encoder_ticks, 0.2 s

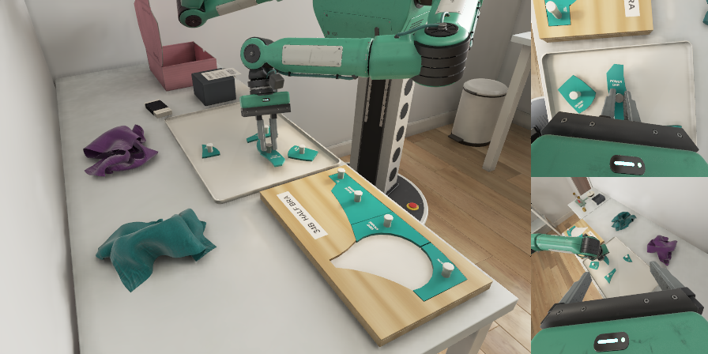R joints 64 49 -21 131 -99 94 32, 501 -208 382, 60 49 -64, 59 -81 -7, 110. L joints 79 19 -90 91 -119 99 124, 628 74 49, 23 30 -93, 79 -61 0, 15. Torso joints 562. Base. Camera 1219 616 501, -60 -57 -56, -67 74 -3
2772,2611,1814,3544,925,3120,2414,110,2950,2263,1020,3089,698,3174,3461,15,562,0,0,2048

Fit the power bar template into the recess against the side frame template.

2772,2611,1813,3544,925,3120,2414,110,2957,2265,1028,3090,710,3182,3456,13,562,0,0,2048
